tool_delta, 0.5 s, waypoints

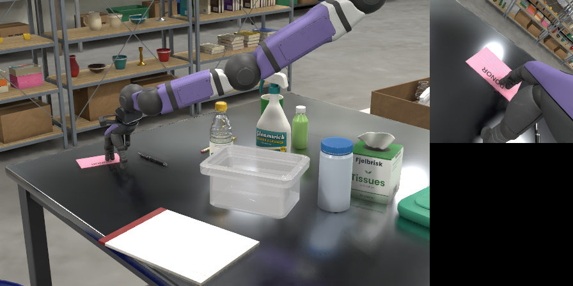R -297 685 1735, 0 100 -7, -52 7 85, 81, tips 15 0 122, 24 95 122, 7 98 123, -9 32 78, -18 32 70. Base. Camera 705, 0 34 94, 100 1 0

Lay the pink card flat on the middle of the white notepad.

R476442506500490501498t500500500i500500500m499495500r500500499l500500501
